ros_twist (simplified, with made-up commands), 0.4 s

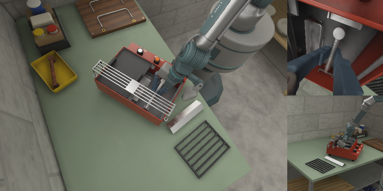R 584 127 69, 33 -6 -94, -47 85 -21, 15. Base. Camera 828 322 714, -25 -30 -92, -87 49 7

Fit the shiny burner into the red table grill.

twist: {linear: {x: -0.002, y: 0.001, z: -0.025}, angular: {x: 0.00, y: 0.00, z: 0.00}}
gripper: {position: 0.000}
cmd_vel: {linear: {x: 0.000, y: 0.000}, angular: {z: 0.000}}
